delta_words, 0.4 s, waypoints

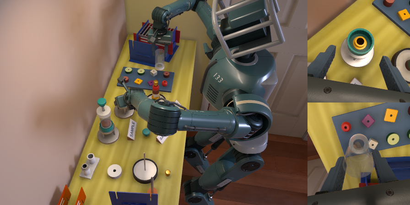R 28 884 1122, 0 100 0, -99 0 17, 46. L -129 953 871, -28 76 59, 92 4 39, 78. Base. Camera 1075, 0 74 67, 100 0 0

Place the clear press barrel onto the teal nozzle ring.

R left 102 up 2 near 119 tipaway 0 close 6 L right 4 down 22 near 2 tipaway 21 ccw 1 tipleft 7 B500500500
